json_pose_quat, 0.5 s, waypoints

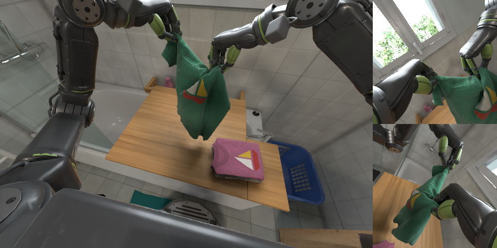R 478 6 1153, 8 19 -98, 37 91 20, 0, tips 16 37 125, 22 53 127, 3 51 126, -12 47 121, -28 49 109. L 504 138 1220, 40 -34 -85, -79 34 -51, 0, tips 16 -52 120, 22 -58 127, 4 -53 126, -12 -48 122, -28 -50 110. Base. Head 12 52. Camera 97 16 1369, 60 13 -79, 21 -98 0
{"right": {"position": [0.478, 0.006, 1.153], "rotation": [0.021, 0.192, 0.976, 0.099], "gripper": 0.000, "thumb": [0.016, 0.037, 0.125], "index": [0.022, 0.053, 0.127], "middle": [0.003, 0.051, 0.126], "ring": [-0.012, 0.047, 0.121], "little": [-0.028, 0.049, 0.109]}, "left": {"position": [0.504, 0.138, 1.220], "rotation": [0.083, -0.510, 0.815, -0.262], "gripper": 0.000, "thumb": [0.016, -0.052, 0.120], "index": [0.022, -0.058, 0.127], "middle": [0.004, -0.053, 0.126], "ring": [-0.012, -0.048, 0.122], "little": [-0.028, -0.050, 0.110]}, "base": [0.000, 0.000, 0.000], "head": [0.211, 0.907]}

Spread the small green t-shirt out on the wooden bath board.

{"right": {"position": [0.480, 0.004, 1.142], "rotation": [0.020, 0.213, 0.974, 0.070], "thumb": [0.020, 0.077, 0.103], "index": [0.018, 0.027, 0.114], "middle": [0.005, 0.040, 0.119], "ring": [-0.012, 0.047, 0.122]}, "left": {"position": [0.506, 0.119, 1.249], "rotation": [0.174, -0.525, 0.789, -0.266], "thumb": [0.020, -0.074, 0.107], "index": [0.020, -0.034, 0.116], "middle": [0.005, -0.043, 0.120], "ring": [-0.012, -0.049, 0.122], "little": [-0.027, -0.049, 0.110]}}
